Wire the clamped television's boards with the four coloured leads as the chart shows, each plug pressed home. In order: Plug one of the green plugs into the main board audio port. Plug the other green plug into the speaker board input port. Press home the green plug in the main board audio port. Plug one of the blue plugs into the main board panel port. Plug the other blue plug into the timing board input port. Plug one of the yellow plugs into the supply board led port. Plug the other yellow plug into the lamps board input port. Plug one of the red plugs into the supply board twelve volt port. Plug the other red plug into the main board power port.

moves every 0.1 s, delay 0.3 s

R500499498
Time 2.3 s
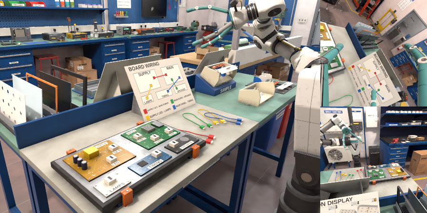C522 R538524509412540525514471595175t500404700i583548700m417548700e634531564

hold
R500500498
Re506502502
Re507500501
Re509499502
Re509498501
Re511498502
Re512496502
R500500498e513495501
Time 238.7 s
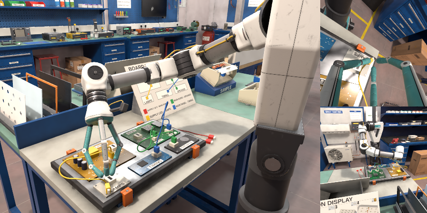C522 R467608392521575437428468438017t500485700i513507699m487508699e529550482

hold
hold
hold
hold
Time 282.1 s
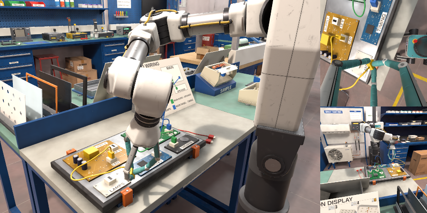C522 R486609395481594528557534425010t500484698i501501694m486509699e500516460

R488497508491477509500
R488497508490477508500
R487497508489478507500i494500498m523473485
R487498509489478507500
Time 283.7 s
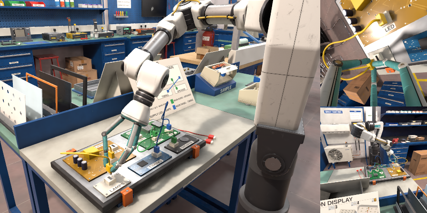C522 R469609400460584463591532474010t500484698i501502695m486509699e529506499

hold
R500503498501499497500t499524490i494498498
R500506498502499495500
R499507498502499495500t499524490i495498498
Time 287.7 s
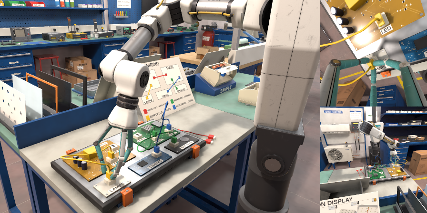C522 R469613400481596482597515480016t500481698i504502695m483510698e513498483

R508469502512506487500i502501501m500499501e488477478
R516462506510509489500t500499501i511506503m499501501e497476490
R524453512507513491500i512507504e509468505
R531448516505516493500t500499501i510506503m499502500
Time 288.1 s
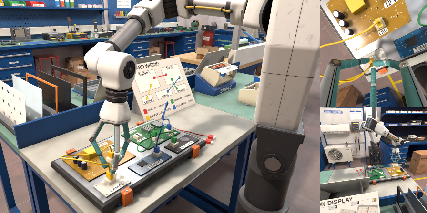C522 R469608401493600494598505480014t500481698i503502694m484508698e509494477

R535444519504518495500i505503502m499501501
R536443521504519495500i503502501
R537444522504519494500
R537448524503519493500
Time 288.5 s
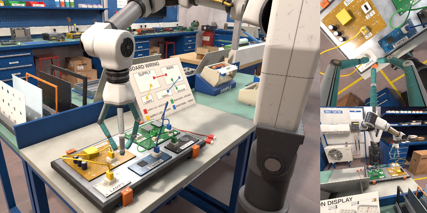C522 R478593405502600502594498466026t500479699i516509698m483510699e510484476

R539457528503518493500
R541467533503518492500i501500500
R544480540504518491500
R545489545504518490500e544496534
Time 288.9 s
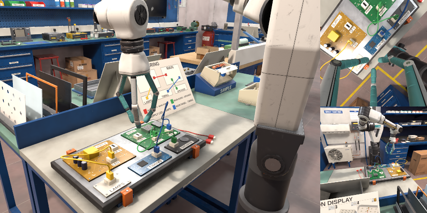C522 R490575414508600504584495446028t500479699i517510699m482510700e519472483

R546496549503517489500e547501535
R547498550502517489500
R548499551502516488500
R547500551502516487500
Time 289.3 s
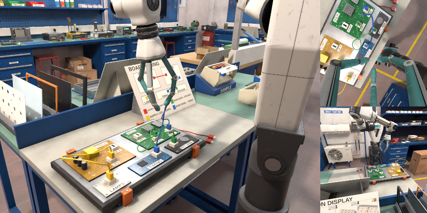C522 R504569428518598505571491430028t500479699i518510699m482510700e532467494

R546503551502515487500e555523531
R543507550501515486500e554531529
R539517548501514486500e549541527
R534526547500514486500e543545522
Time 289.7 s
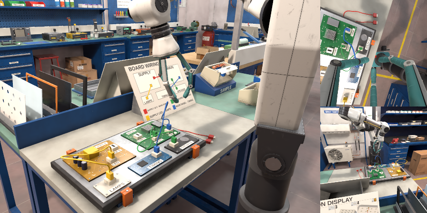C522 R520569445532595502555484418028t500479699i518510699m482510700e550470506

R528538546500514486500
R524546544499514486500
R522552543499514486500e520539509
R521554543498514485500e515540507
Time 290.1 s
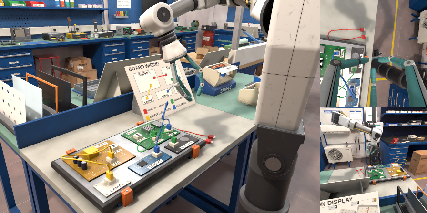C522 R533574461546589496538476411028t500479699i518510699m482510700e566481515

R522555544497513486500e510538504
R522555544497513486500
R522555542496512487500e502538500
R521553540497512488500e498538499
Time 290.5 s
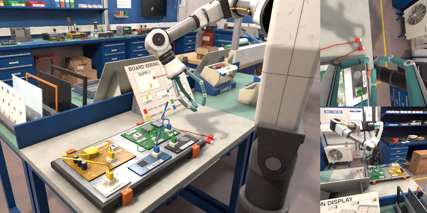C522 R542592477560579484516468406028t500479699i518510699m482510700e573497519

R521551533497510490500
R520547524498508492500
R518539512498505495500
R515532503
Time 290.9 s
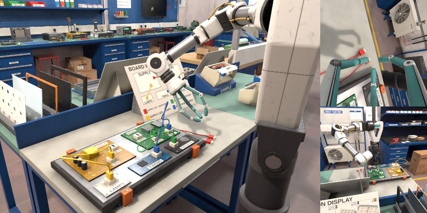C522 R548608489567569472499463407028t500479699i518510699m482510700e574506519

R512523498e504518498
R508515497
R505508497
hold
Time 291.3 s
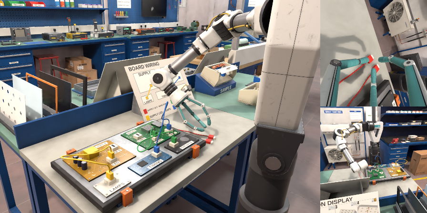C522 R554620493570564466491461408028t500479699i518510699m482510700e572515518

hold
hold
hold
hold
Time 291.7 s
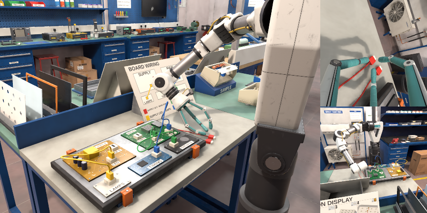C522 R555624492569564467492461408028t500479699i518510699m482510700e573518517

hold
R500498499
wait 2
R502500497
R505502496
R510504494
R512506493
R512507493
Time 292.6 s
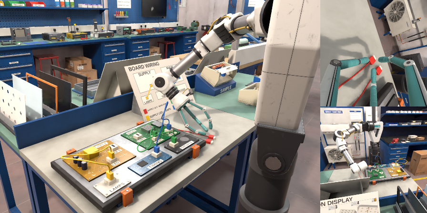C522 R555624492569564467492461408028t500479699i518510699m482510700e573518517

R510508494
R507507495
R505505496
hold
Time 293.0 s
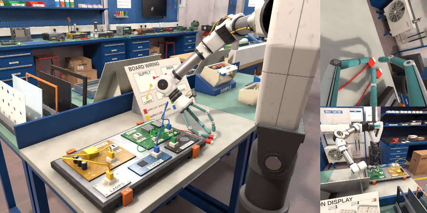C522 R559626491569564467492462408028t500479699i518510699m482510700e575519517

hold
hold
R500500499t500502500i498499500m502499499
Rt500503499i496498499m506497498
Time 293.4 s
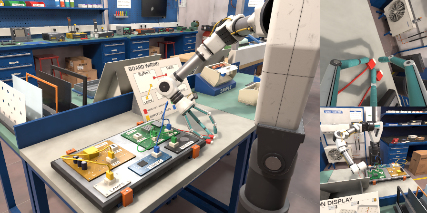C522 R560628490569564467492461408028t500479699i518510699m482510700e575520517

R500501499t500512497i484491495m517490494
Rt500520493i475486489m526484489
Rt500512496i489494496m513489495
Rt500507498i502501501m505487497
R501497498t500506498i504503502m503487497
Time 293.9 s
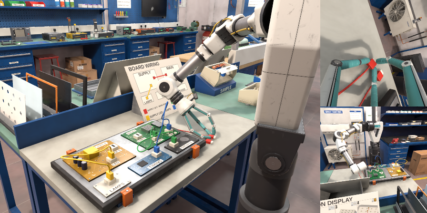C522 R560628490569564467492461408014t500483698i507504696m489511698e575520517

R501495498t500504499i506503503m502487497
R501493499t500501500i507504503m499492499
R500491499i506503502m499495500
R500489499t500504499i503502501m501495499
